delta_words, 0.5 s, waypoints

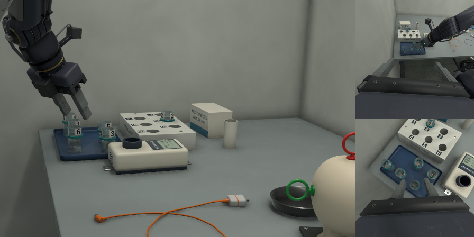R -212 249 1081, 30 84 46, 84 0 -55, 50. L -491 61 1091, 82 57 10, 14 -3 -99, 110. Camera 343, 1 23 97, 100 -3 0

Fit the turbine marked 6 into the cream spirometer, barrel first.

R left 1 down 10 near 1 tipaway 0 L right 0 tipaway 0
